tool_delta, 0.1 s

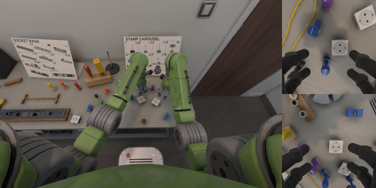R 152 632 373, 0 100 0, -52 0 -85, 64, tips 18 -40 147, 18 40 146, -18 40 146, -18 -40 146. L -11 668 420, 0 100 2, 45 1 -89, 67, tips 19 41 147, 18 -42 146, -18 -41 147, -18 41 147. Base. Camera 802, 0 87 49, 100 0 0

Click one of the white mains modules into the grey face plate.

R500500500500500500499i500500500m500500500r500500500 L496527547498499496499t500501499i500500500m500500500r500500500 B500500500
